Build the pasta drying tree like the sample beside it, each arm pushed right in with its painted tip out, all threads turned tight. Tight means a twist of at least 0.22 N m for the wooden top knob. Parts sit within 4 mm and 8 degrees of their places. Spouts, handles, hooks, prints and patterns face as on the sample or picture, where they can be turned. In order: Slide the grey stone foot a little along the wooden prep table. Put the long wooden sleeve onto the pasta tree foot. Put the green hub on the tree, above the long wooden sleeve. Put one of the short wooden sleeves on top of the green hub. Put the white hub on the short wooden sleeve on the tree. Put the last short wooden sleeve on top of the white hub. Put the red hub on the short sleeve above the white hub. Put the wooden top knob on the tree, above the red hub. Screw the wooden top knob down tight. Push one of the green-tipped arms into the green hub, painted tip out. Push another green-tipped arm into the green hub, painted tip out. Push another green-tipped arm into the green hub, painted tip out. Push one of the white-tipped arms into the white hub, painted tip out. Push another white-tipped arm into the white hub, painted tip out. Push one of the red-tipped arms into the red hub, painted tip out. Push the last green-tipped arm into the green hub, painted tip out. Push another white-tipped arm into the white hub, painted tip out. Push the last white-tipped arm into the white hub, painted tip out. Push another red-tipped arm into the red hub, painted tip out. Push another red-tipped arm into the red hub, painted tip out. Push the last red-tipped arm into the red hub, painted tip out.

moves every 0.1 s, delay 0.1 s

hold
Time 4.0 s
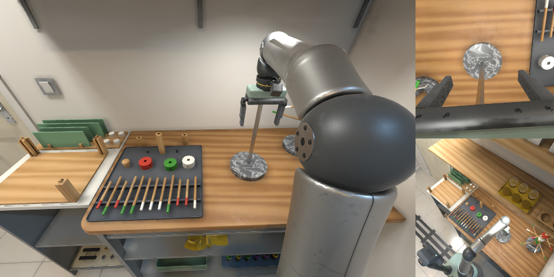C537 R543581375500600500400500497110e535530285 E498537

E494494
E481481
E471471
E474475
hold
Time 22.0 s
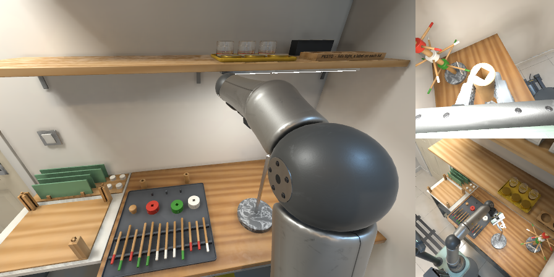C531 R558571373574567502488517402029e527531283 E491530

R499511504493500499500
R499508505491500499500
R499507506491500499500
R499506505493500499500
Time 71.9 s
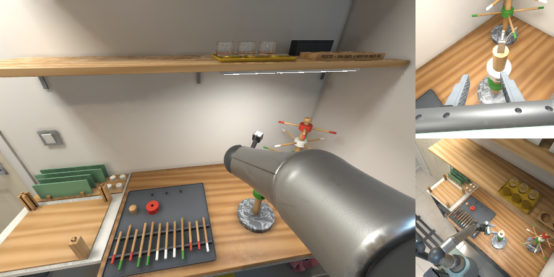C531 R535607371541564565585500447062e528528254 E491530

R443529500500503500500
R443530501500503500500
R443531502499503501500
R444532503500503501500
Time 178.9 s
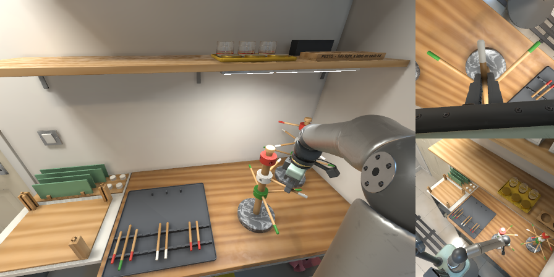C531 R573623362492600504438498421009e551532279 E491530

R494499499501504499500
R506499511500482500500
R501500505500496501500
R490500494501517500500
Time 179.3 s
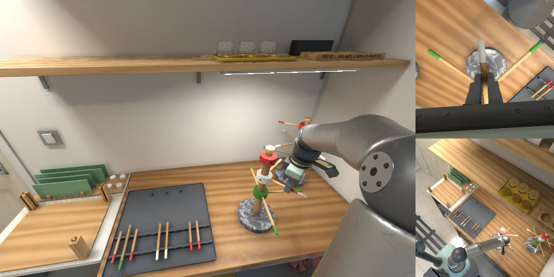C531 R573623362493600504437499422009e551532279 E491530

R493499499501504500500
R504500510500483501500
R501501506501497501500
R490501495501516500500
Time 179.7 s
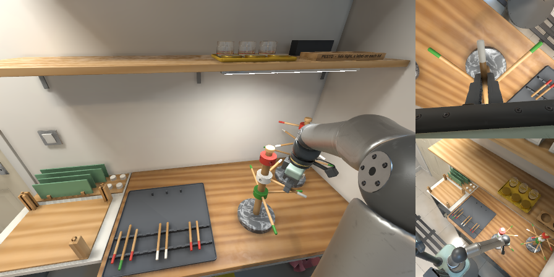C531 R573623362493600504437499422009e550532279 E491530

R493499500501503500500
R504500510500484501500e516504507
R501501505500497501500
R491501495501515500500
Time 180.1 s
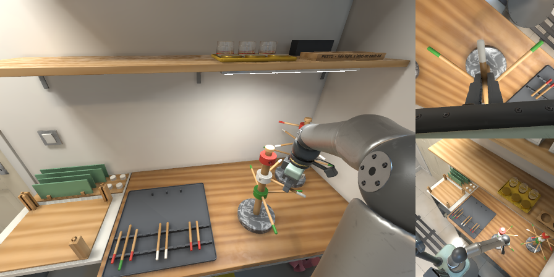C531 R572623363493600505437499422009e551532279 E491530

R493499500501503500500
R503500510500485500500
R500501505500497501500
R490501494500515500500
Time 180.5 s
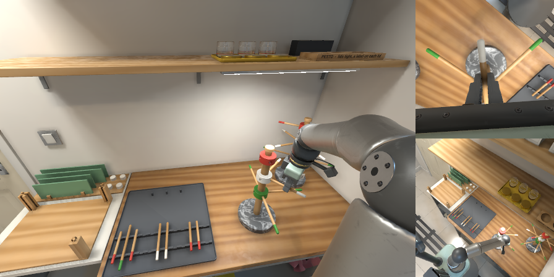C531 R572623363493600505437499423009e551532279 E491530

R494500499500505500500
R504501508500487500500
R505501506500491501500
R499500498501503500500
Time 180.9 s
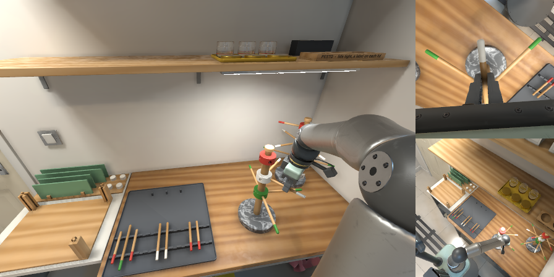C531 R572623363493600505436499423009e551532279 E491530

R497500497501505500500
hold
hold
R498499501
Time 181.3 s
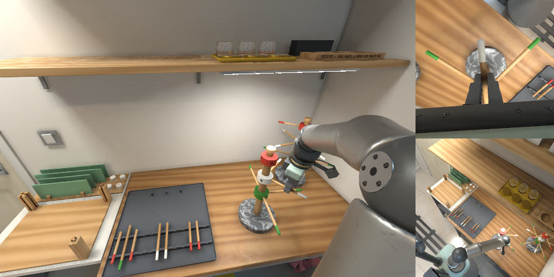C531 R572623361493600505433499426009e550532278 E491530

R498499501501500500514
hold
hold
hold
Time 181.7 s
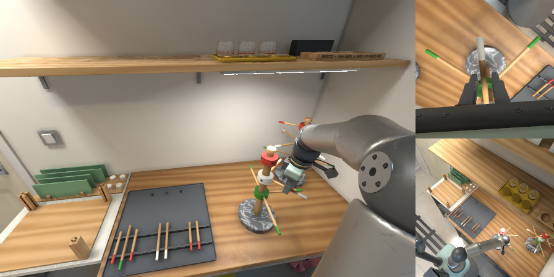C531 R572623362494600506433500426023e550532278 E491530

hold
hold
R501489499
R500478497
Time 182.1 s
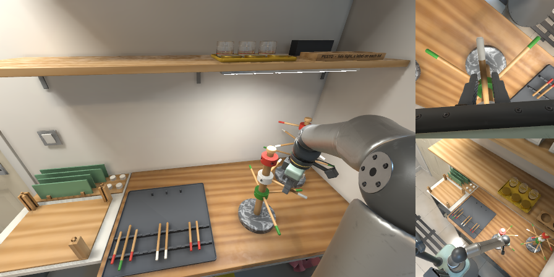C531 R572621361494600506433500426023e549531277 E491530

R491476491500501500500
R480479484499503500500
R463486478499506500500
R450496476500510500500
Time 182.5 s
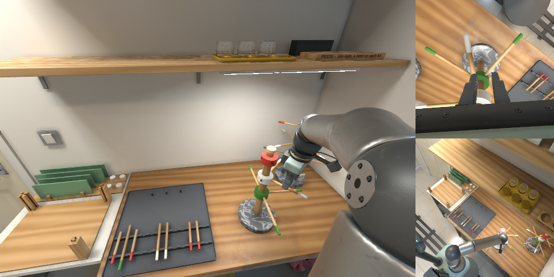C531 R563612355494600506429500429023e536529270 E491530

R445511482500513500500
R446525490500515500500
R448533496499515501500e487501497
R450537499500515501500
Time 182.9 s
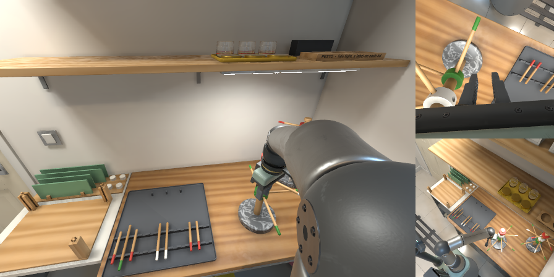C531 R541619350496600507417500444023e525528264 E491530

R452539502500516500500
R452540503500516500500
R452541504500516501500
R452541504501515501500
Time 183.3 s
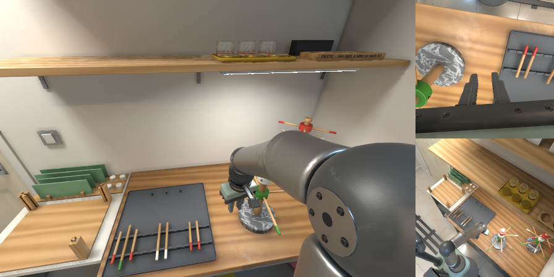C531 R520637350498600508406500466023e530528269 E491530

R452540504501513500500
R451540502500511500500
R454542501500508501500
R460542499
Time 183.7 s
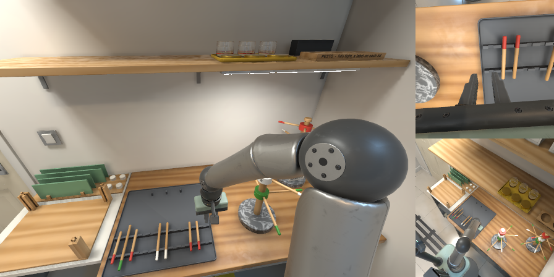C531 R496658352499600508401500484023e539536298 E491530

R473536499
R487527500
R496515501
hold
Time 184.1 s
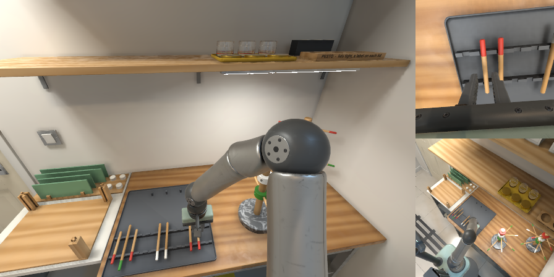C531 R488670351498600508401500485023e534542310 E491530

hold
hold
R500510501
R500521502
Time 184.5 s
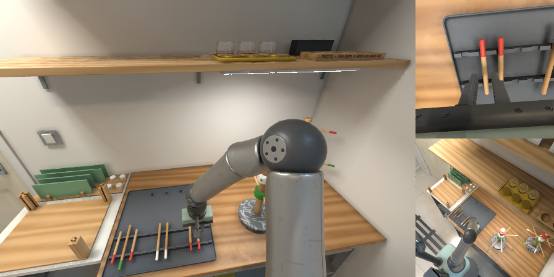C530 R488672352498600509401500485023e533543311 E491530

R500523502
R500519501
R500511500
hold
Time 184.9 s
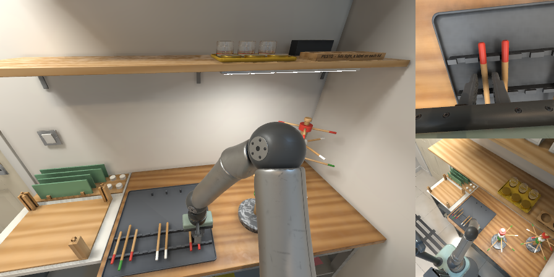C531 R488680352498600508401500485023e530547317 E491530

R500500500
R500500500500500500477
hold
R500500500
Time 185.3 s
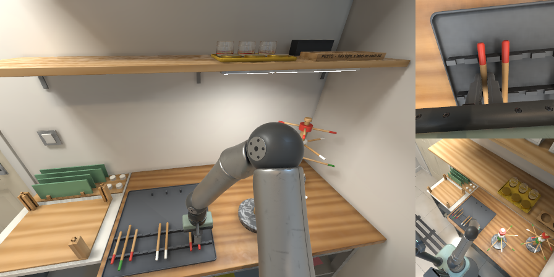C531 R488680352498600508401500485009e530547317 E491530

hold
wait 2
R500490500
R502479501e513491487
R512470504500499500500e521487481
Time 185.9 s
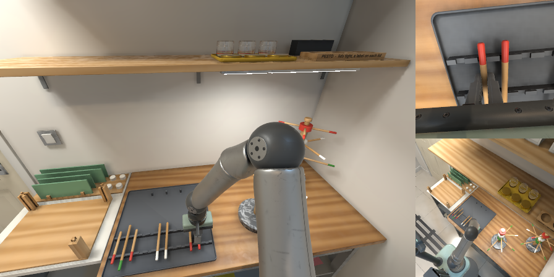C531 R488677352498600508401500485009e532545314 E491530

R522465507500497500500e525485475
R532459506500492500500e529483466
R539456503499486499500
R543457499499482499500e516482453
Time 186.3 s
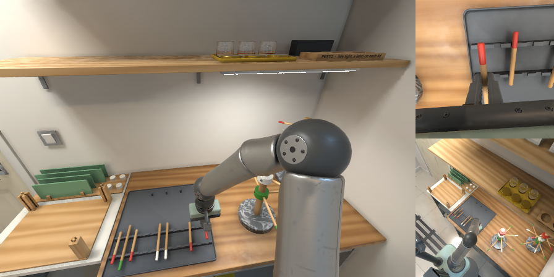C531 R497663355498600509402500479009e541539304 E491530

R544461496499480499500e504483450
R544465493499479499500
R544467492499479500500
R545469491499478500500
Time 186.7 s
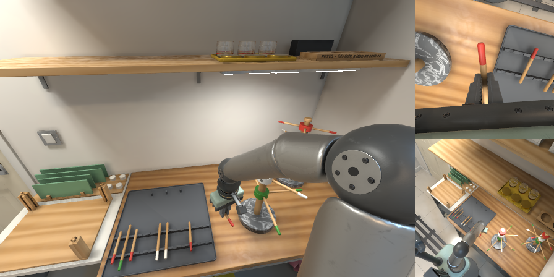C531 R519643353496600506415500448009e542530277 E491530

R547471489499478499500
R549472488499478499500
R552472488500477500500
R554472490500476500500
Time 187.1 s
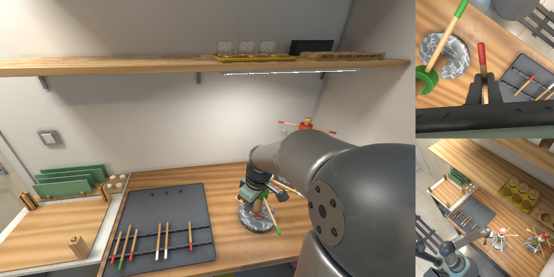C531 R540630348495600504437500423009e525529267 E491530

R556472494500476500500
R555472501499476500500
R554472510499476500500
R548473523500477500500
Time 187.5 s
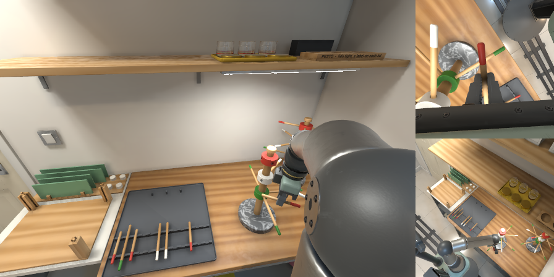C531 R564617347493600501469499405009e536529269 E491530

R539474536501478501500
R528475547501480501500
R517477553500485500500e557522535
R507482551500490500500e543523537
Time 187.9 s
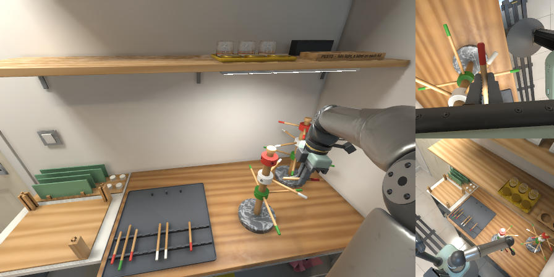C531 R579607360491600500497499400009e556533276 E491530

R500488540501495500500e524519531
R497493525
R497497511
hold
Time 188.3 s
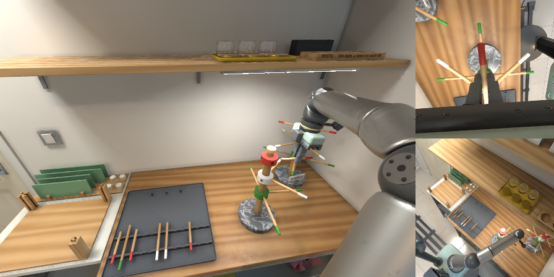C531 R581600378491600499507499400009e569541289 E491530

hold
hold
hold
R496500500
R493500499
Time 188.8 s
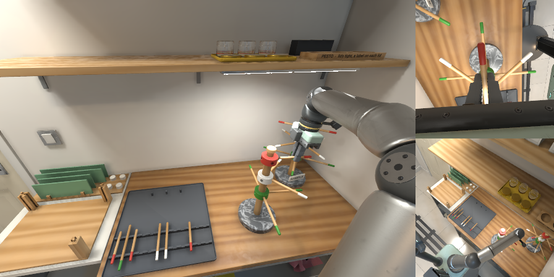C531 R581600378491600499507500400009e569541290 E491530

R492500499
R493500500500499500500
R494500503500493500500
R495500505500491500500
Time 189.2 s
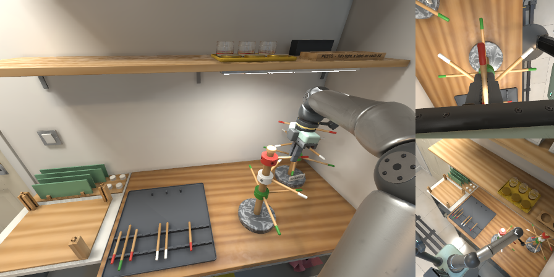C531 R577600378491600499509500400009e568541290 E491530

R497500496500508500500
R497500489500522500500
R496500499500501500500
R497500512499477501500
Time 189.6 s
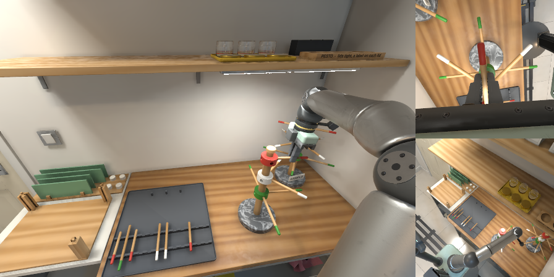C531 R577600377492600500498500400009e565539288 E491530

R498501503499496501500
R497500489501522500500
R497499497501504500500
R497500511500478501500
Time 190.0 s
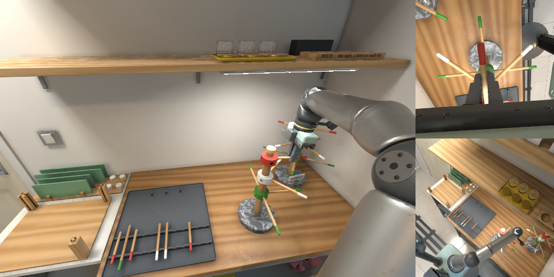C530 R577600377492600501498500400009e566539289 E491530

R498501504499496501500e506503503
R497499489500522500500
R496499498501504500500
R497500511500478500500
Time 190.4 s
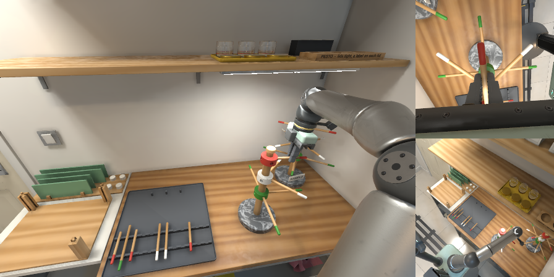C531 R576601377492600500498500400009e566539288 E491530

R498501503499496501500
R497500489500522501500
R496499498501504500500
R496499511500478501500
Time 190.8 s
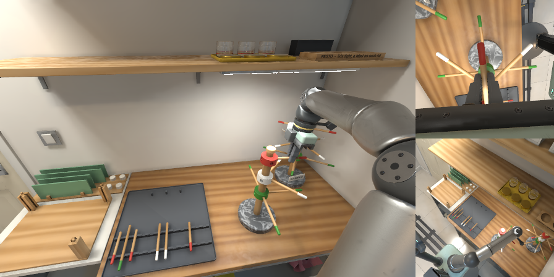C531 R576601377492600500498500400009e565539288 E491530

R498500503500496501500
R498499489501522500500
R497499498501505500500
R496500511499478501500e515511513
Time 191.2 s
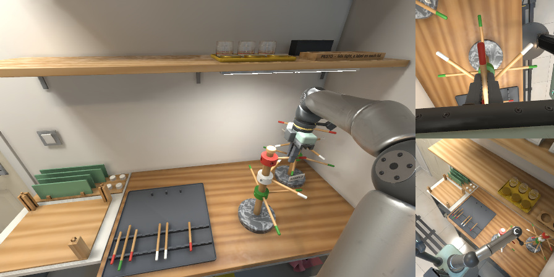C530 R576601377492600501498500400009e565538288 E491530

R498500503499495501500
R498499490500522500500
R497499498501505500500
R497500511500478501500
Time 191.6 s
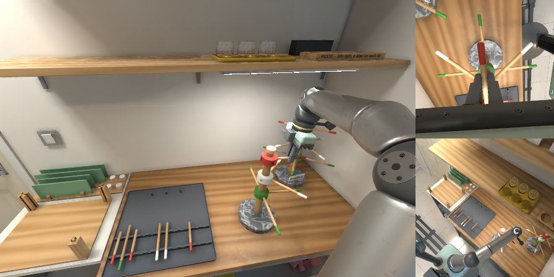C530 R576601377493600500498500400009e566539289 E491530

R498500503499495501500
R498499490500521500500
R497499498501505500500
R497500511500479501500
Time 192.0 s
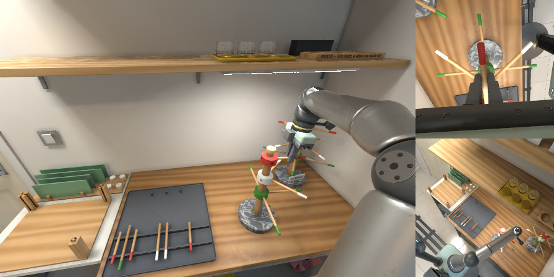C530 R575601377492600500498500400009e565539289 E491530

R498500503500495501500
R498499490500520500500
R497499498500505500500e501499497
R497500510500480501500
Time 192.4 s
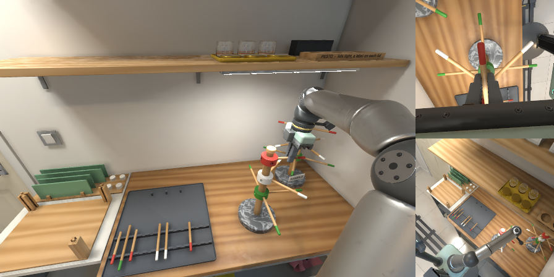C530 R575601377492600500499500400009e566539289 E491530

R499500503500496501500
R498499491500519500500
R497499498500504500500
R497500510500481501500
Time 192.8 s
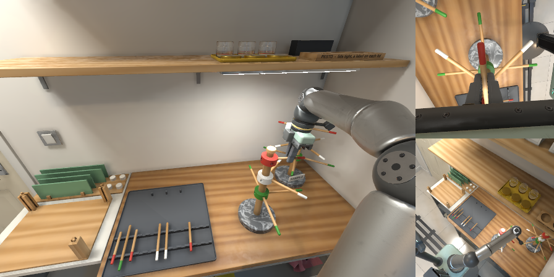C530 R574601377492600500499500400009e566539288 E491530

R498500503500496501500
R498499491500518500500
R497499498500504500500
R497500509500482501500
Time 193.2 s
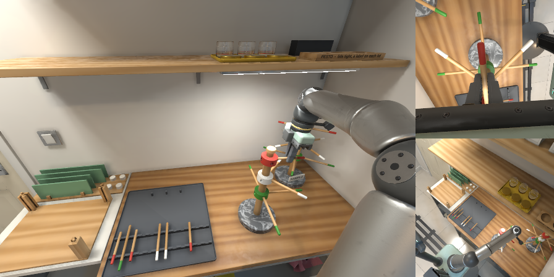C530 R574601377492600500499500400009e565539288 E491530

R498500503500495501500
R498500492500517500500
R497499498500504500500
R497500509500482501500e512509510
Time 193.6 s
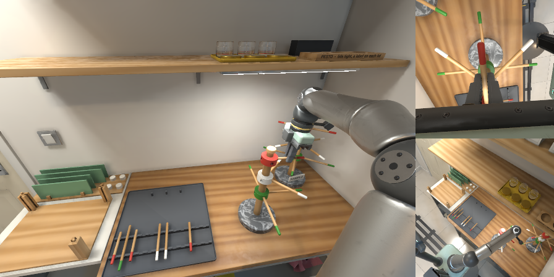C530 R574601377492600500499500400009e565539288 E491530

R498500503500496501500e506504502
R498500492500517501500
R497499497500503500500
R497500508499483500500
